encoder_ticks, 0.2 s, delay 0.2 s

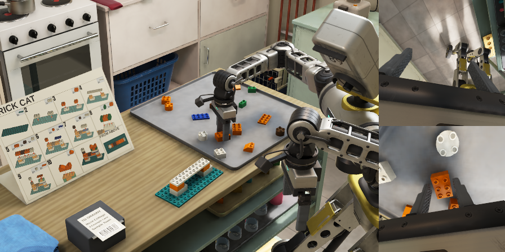R joints 72 76 -76 117 -95 89 26, 369 -339 26, 0 -1 -100, 24 -97 0, 43. L joints 5 121 18 106 127 -101 24, 319 377 283, 0 0 -100, 0 -100 0, 110. Torso joints 310. Base. Camera 631 1316 1081, -7 -85 -52, -100 9 0
2871,2917,1184,3377,965,3065,2343,43,2103,3424,2258,3253,3492,894,2316,110,310,0,0,2048

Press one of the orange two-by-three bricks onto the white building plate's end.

2863,2916,1180,3375,958,3055,2343,43,2103,3423,2258,3252,3491,894,2315,110,310,0,0,2048
